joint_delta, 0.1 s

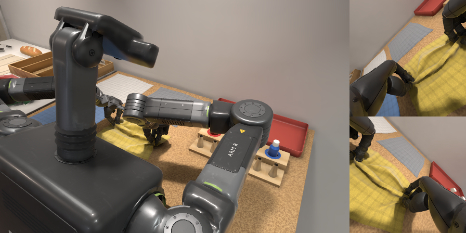R joints 110 2 -93 111 59 -94 103, 433 105 820, 0 0 -100, 99 10 0, 0, tips 19 42 122, 23 57 125, 3 46 124, -10 43 56, -22 42 51. L joints 90 83 -72 136 64 -69 50, 437 295 820, 0 0 -100, -99 11 0, 0, tips 16 -41 123, 27 -49 125, 6 -52 123, -10 -43 56, -22 -41 51. Torso joints 138. Base. Camera -100 -305 1380, 71 43 -56, 54 -84 3

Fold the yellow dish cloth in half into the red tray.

R509502514499513493492500t498509496i499491497m503495497r500500500l501499500 L513498513498521484492500t501488496i495510496m500504499r500500500l501501500 B500500500
